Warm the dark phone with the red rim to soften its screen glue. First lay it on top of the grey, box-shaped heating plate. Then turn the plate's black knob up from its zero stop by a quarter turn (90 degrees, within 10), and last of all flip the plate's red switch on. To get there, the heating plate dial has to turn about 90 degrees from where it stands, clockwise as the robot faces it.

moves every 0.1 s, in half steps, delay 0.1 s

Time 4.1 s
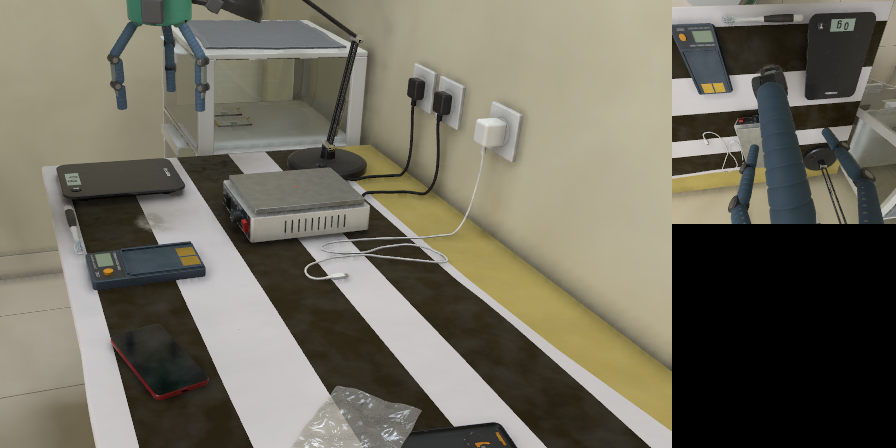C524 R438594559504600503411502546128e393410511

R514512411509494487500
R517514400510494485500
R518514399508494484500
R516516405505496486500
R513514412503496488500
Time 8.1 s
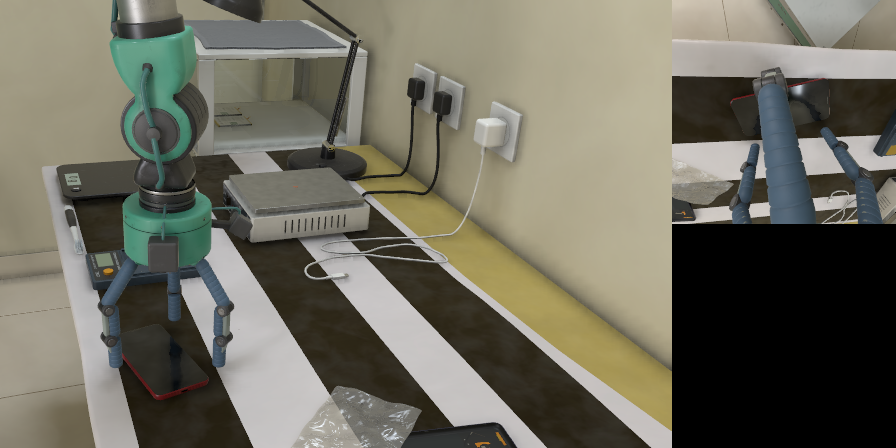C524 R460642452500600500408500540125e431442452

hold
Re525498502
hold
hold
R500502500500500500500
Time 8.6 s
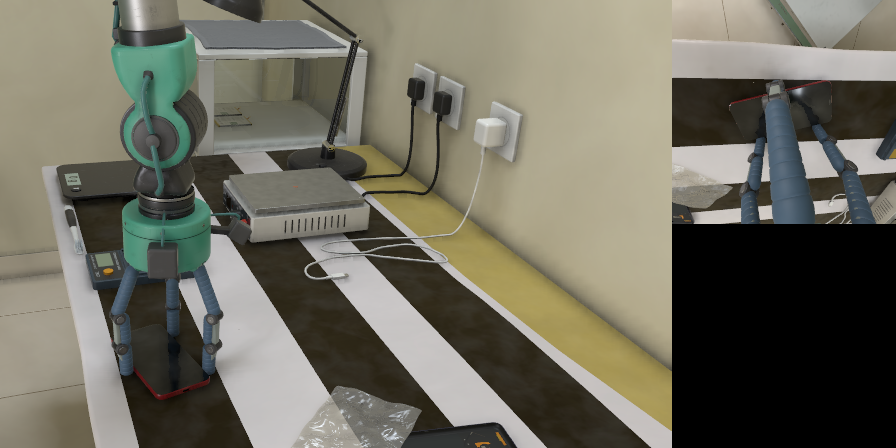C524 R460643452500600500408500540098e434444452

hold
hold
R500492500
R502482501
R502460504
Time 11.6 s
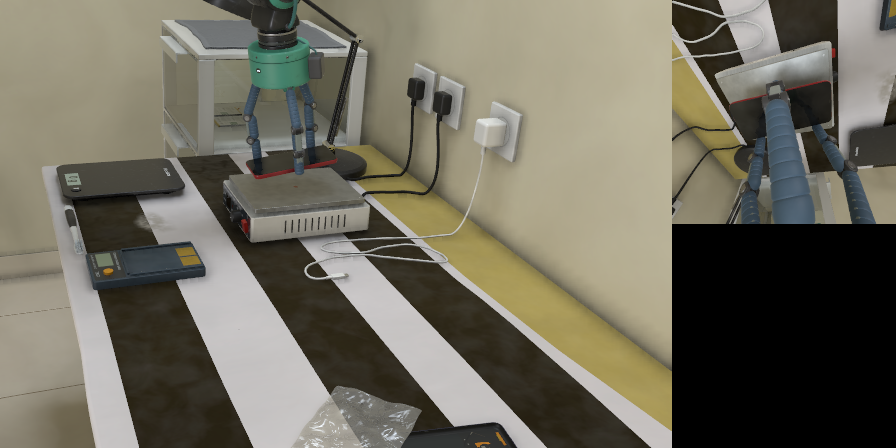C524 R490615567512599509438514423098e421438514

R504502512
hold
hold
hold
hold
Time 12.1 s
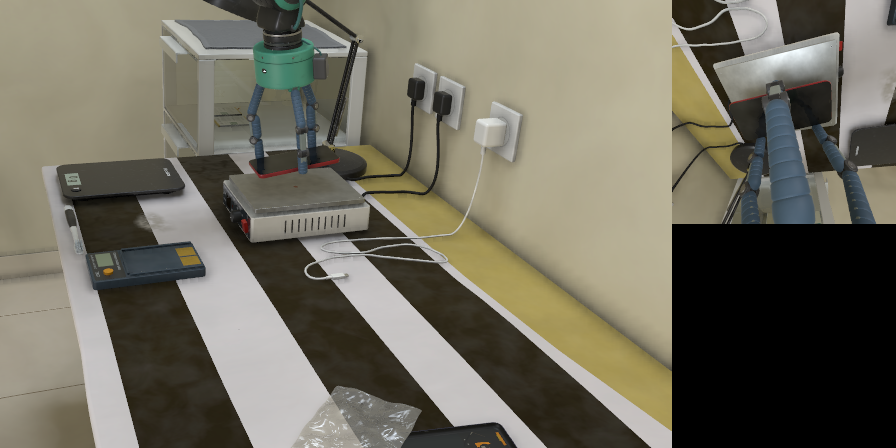C524 R491616569511599509440514421098e422440516

hold
R500504500498500503500
R502512501496500507500
R505524503490500510500
R506532506489498512500
R506532506492498512500
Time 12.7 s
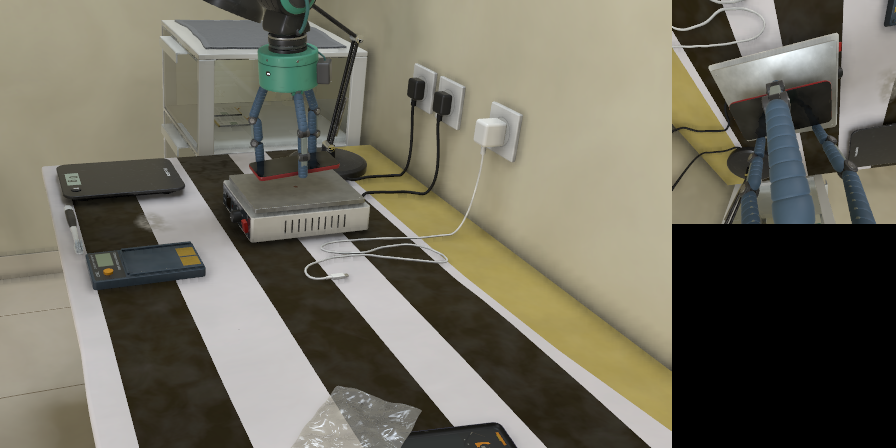C524 R491619569506600505439508421098e425444518

R502528504494500508500
R503522502
R502520501500500500516
R500512500500500500500
R500506500
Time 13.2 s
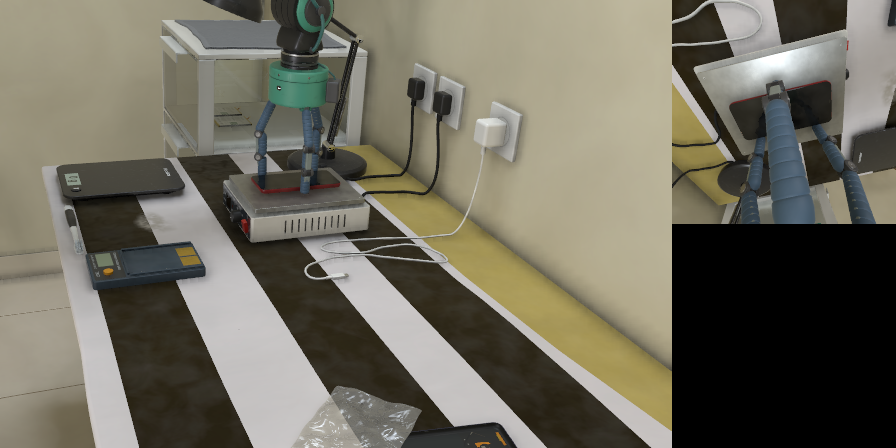C524 R492627570500600500440500420098e430452522

R500502500
hold
hold
hold
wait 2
R500488500
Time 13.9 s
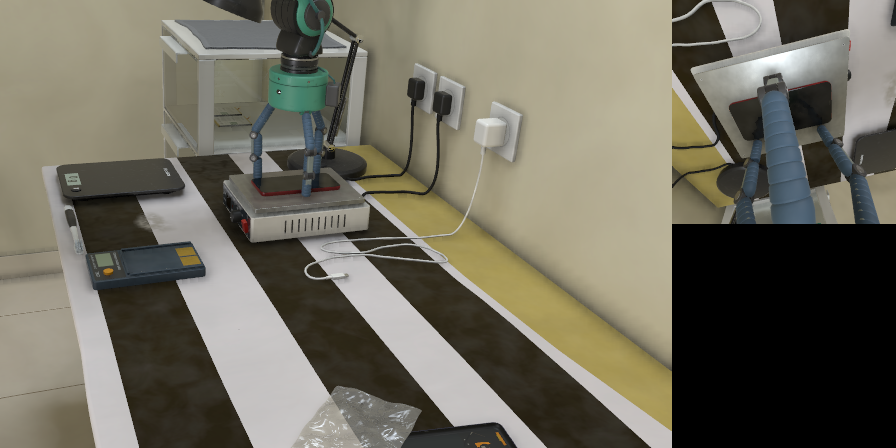C524 R492628570500600500440500420114e430453522

R498474499500498500496
R487456491499492497500
R473446479498486492484
R451450462497474486500
R431464449492462483478
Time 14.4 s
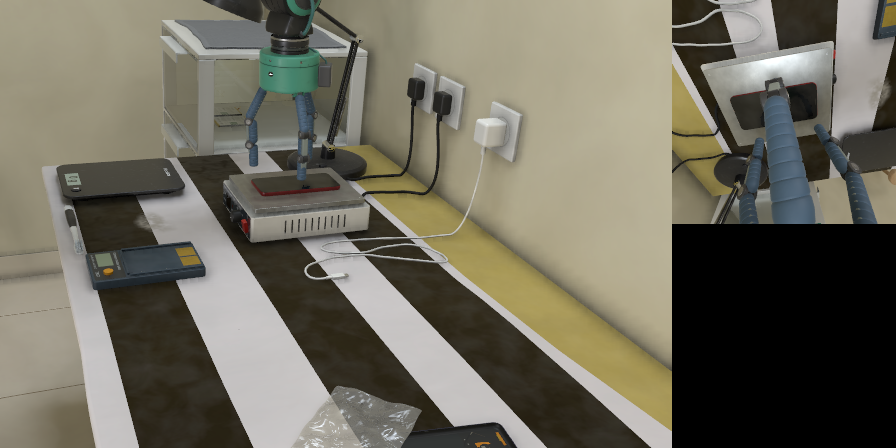C524 R488618567504600500446502416097e425445520

R418480440489456481500
R417486441486456478479
R424504448476462479500
R435520461467468480478
R452542477457478481500
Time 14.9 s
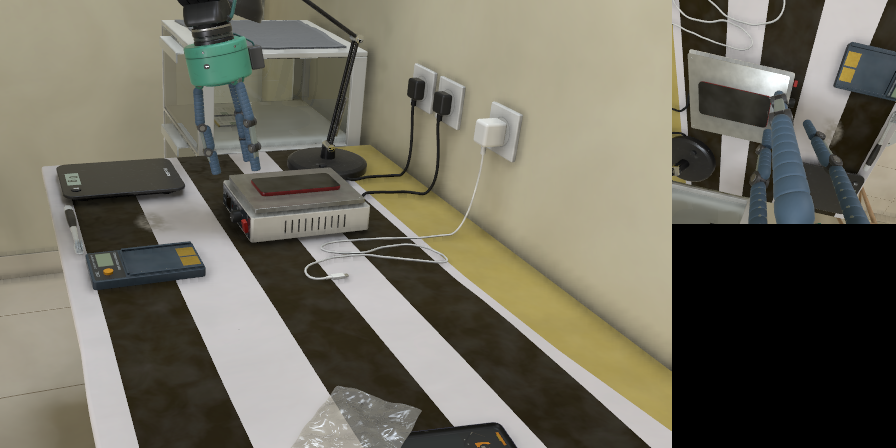C524 R468615553524597491481496402062e406432514

R470558491451488479485
R482566505451494479500
R487562508456498480497
R491546506467500485500
R494530506480500491500
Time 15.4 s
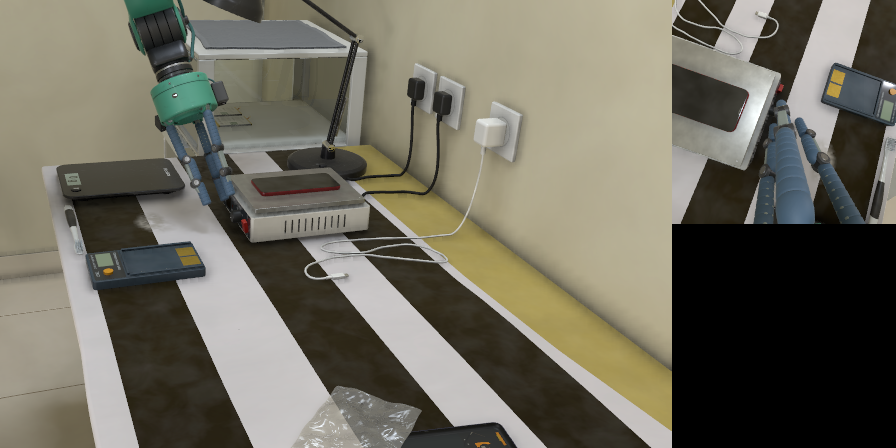C524 R461630552542580458485460410035e398454533

R498514503490500493500
hold
R500502500500500500500
hold
hold
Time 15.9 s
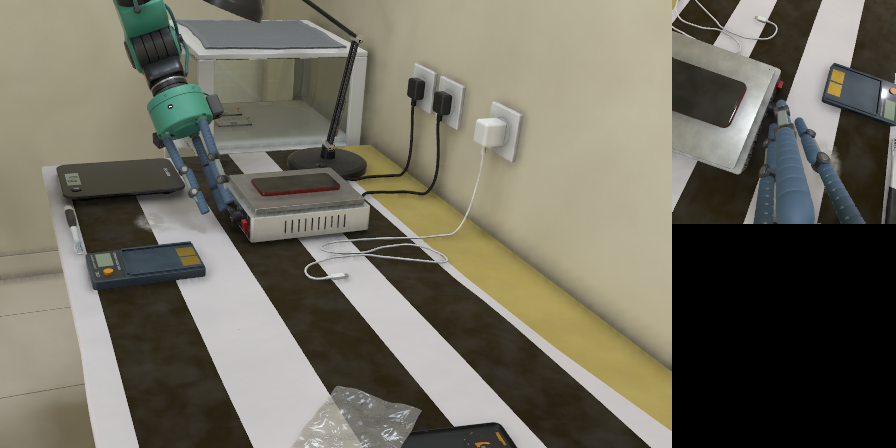C524 R460633552545576452484454412035e397463539

R506502499
R512508496
R517516492
R519520489
R518518491
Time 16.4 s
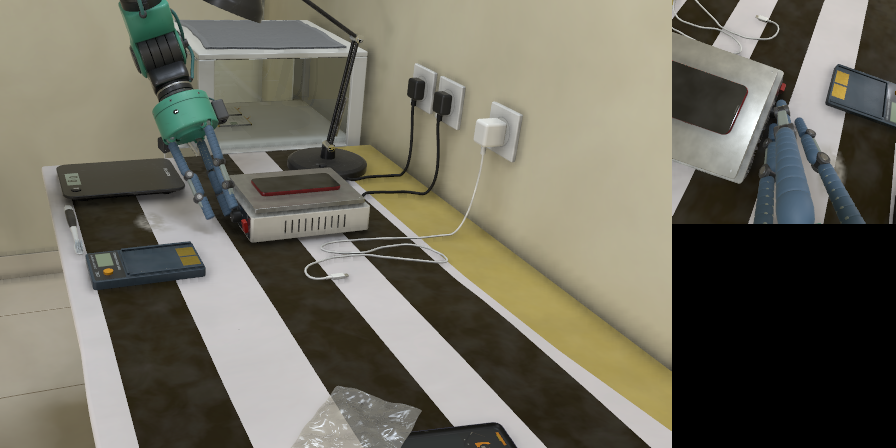C524 R464636551544576452484454413035e399465539

R512514493
R506508494
hold
hold
R500500500500500500486
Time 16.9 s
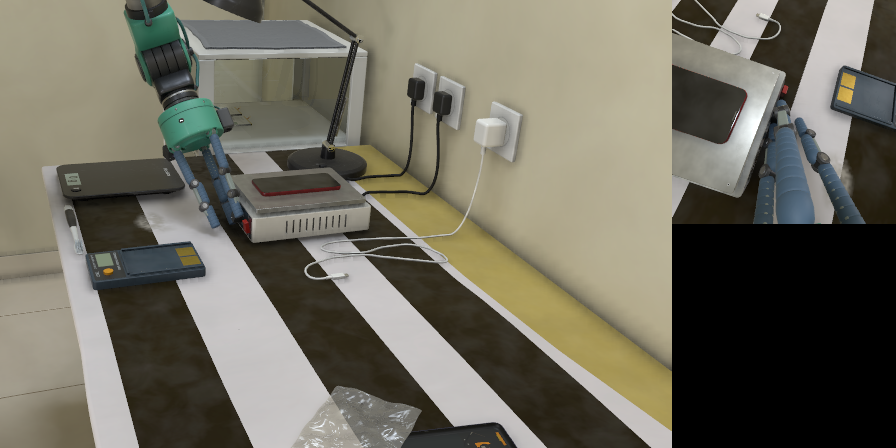C524 R465638550544576453484454412035e401467539

hold
hold
hold
R500500500
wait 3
R500500500508500503500
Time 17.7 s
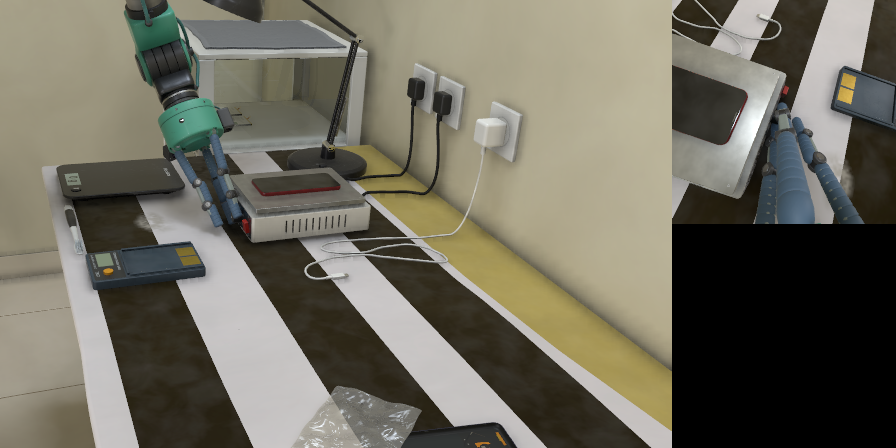C524 R465638550545576452484454412026e401467539

R500500500517500507500
R500498500527500511500
R500498500532500514500
R500498500534500514500
R501498498534502514500
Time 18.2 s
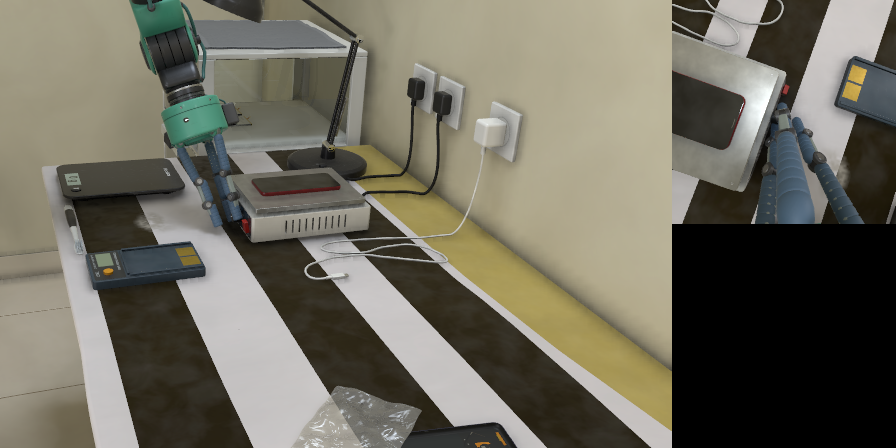C524 R465638549537588470488473405026e403459530

R501500498534502514500
R501500498534502514500
R499500497536502515500e528474449
R501500496536502515500
R502500497537502510500
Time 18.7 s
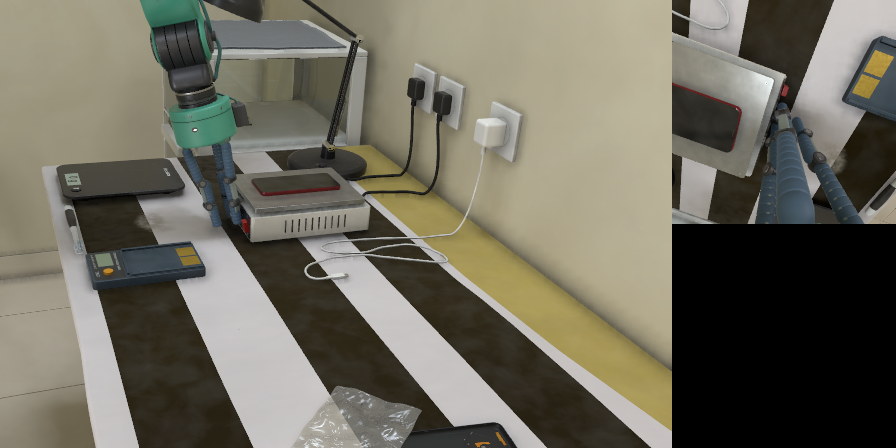C524 R465638549524597502490504401026e409449516

R502500497538502504500
R502502497539502502500
R501502496539504502500
R501500498539506502500
R501500498541506504500
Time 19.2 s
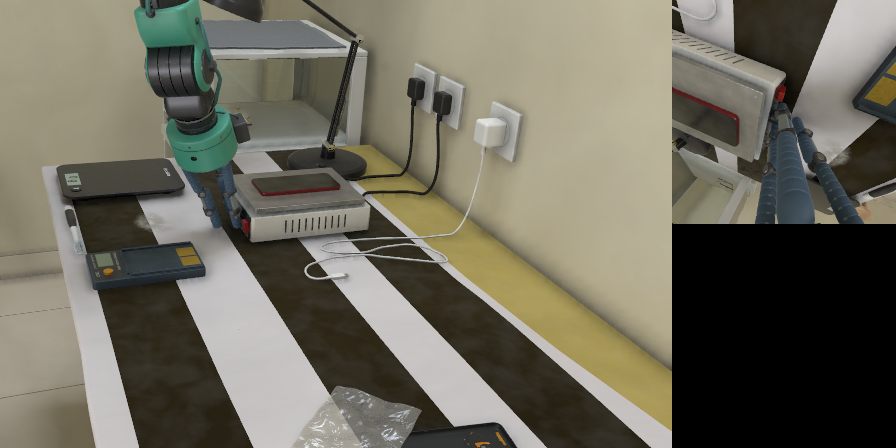C524 R465638549520591537488540409026e419447504

R501500498541506504500
R501500498541508504500
R501500498540508505500
R501500498538506509500
R501500498535504512500
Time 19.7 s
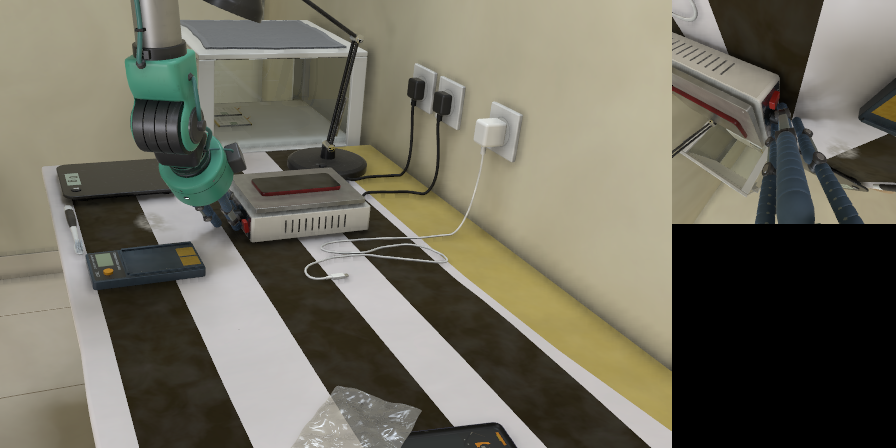C524 R465638549520572567481570431026e430458493

R501500498533502512500
R501500498525500510500
R501500498516500508510
R501498498507502504500
Re490504493
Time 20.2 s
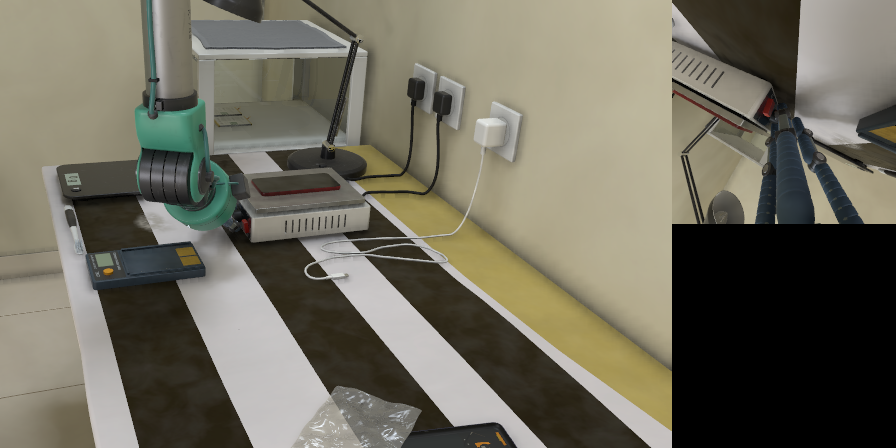C524 R465638549514556582474582449026e440470484

hold
hold
hold
hold
hold
R494498494
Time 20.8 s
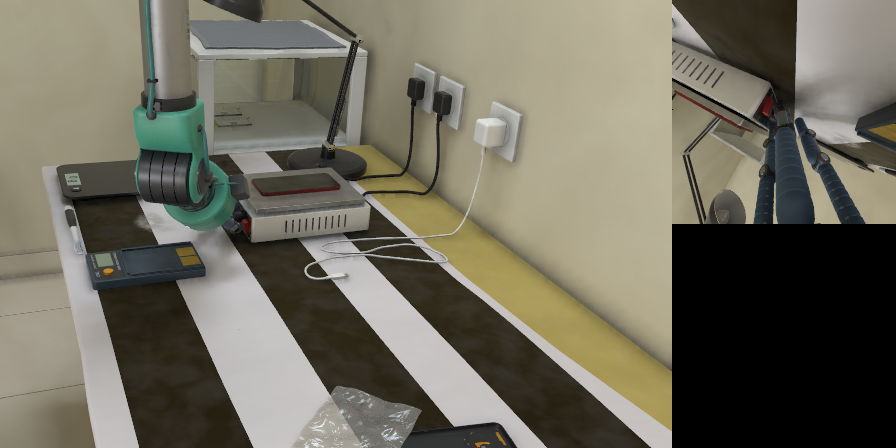C524 R465638549514556582473582449036e440470484

R488494485500500500505
R481486470496502499500
R484478460487506501522
R505472460474514502500
R532472466464522503539e446412516
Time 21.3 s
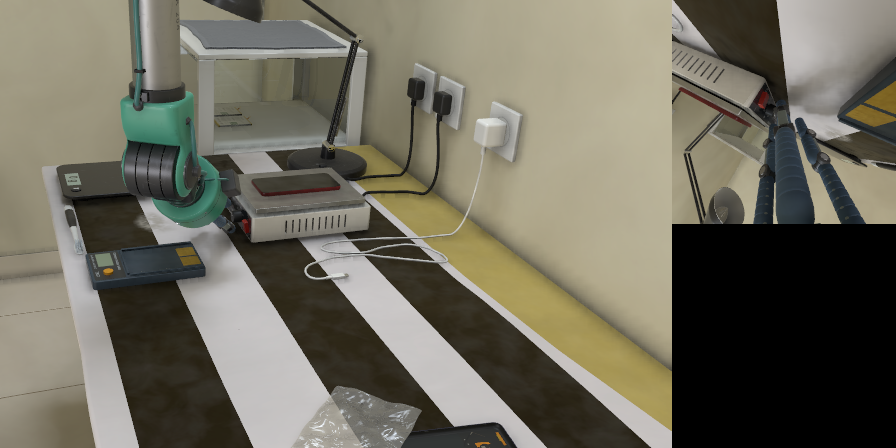C524 R462635543516559579472580446036e438464481

R550472473459526504500
R555476477457526502511
R557490483463522501500
R554502491470518501500
R542516499
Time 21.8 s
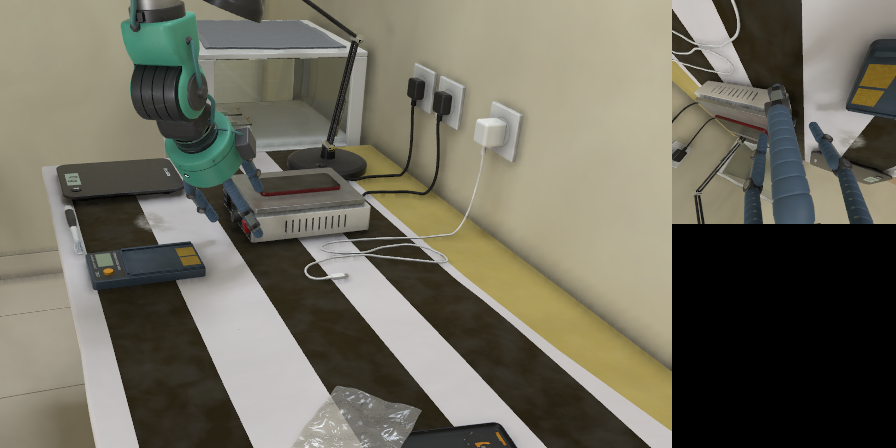C524 R474629536529581551458559431087e426445487

R529522507493504500500
R517520507
R513510506
R504506501
hold
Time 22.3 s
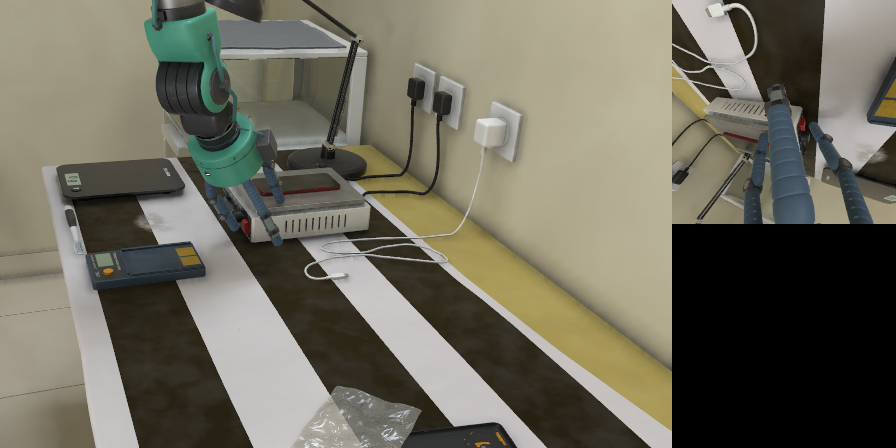C524 R481633537531585544455553429087e427448491

hold
R502504501499500502487
R502500504499500502482
R504498505
R502498504
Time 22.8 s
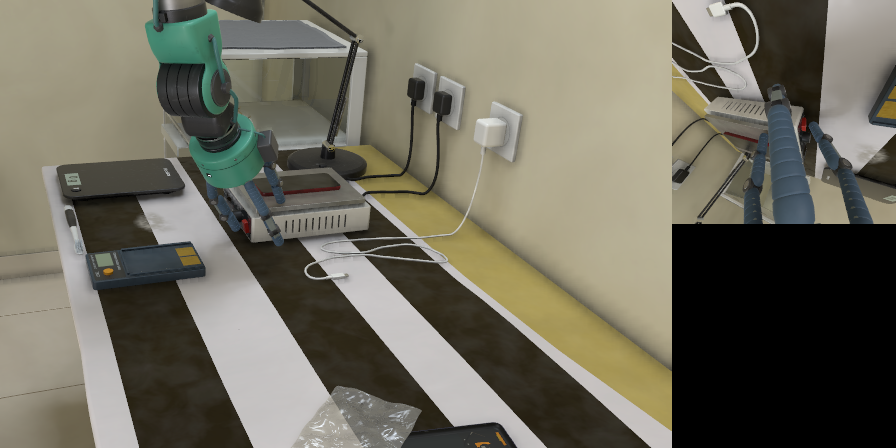C524 R482633537531584545455554429084e427448491

R505506503497502501500
R505508503
hold
hold
R502506501497502501517
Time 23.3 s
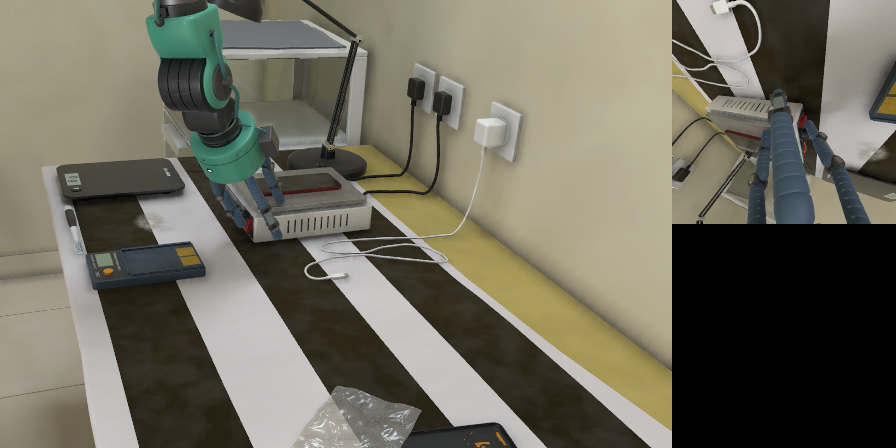C524 R482632537530584544455554429071e427447491

R499502497497502501520
R493490493
R483474489500500500532
R468442483499500502500
R456418480498500503534
